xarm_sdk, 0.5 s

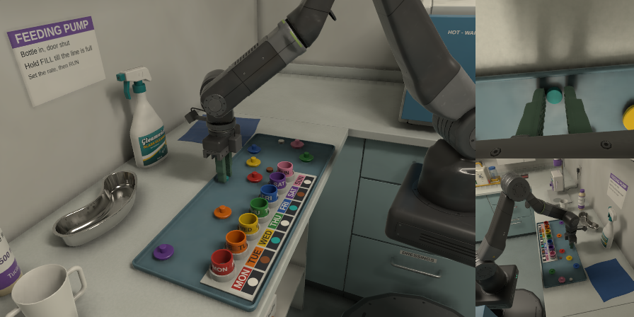R 546 234 900, 0 0 -100, 15 -99 0, 20. Camera 72 831 1371, 51 -71 -49, -83 -56 -5
arm.set_servo_cartesian([545.8, 234.2, 900.3, -180.0, -0.1, 8.6])
arm.set_gripper_position(157)

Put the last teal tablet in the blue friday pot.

arm.set_servo_cartesian([545.4, 234.6, 900.5, -180.1, 0.0, 8.6])
arm.set_gripper_position(111)
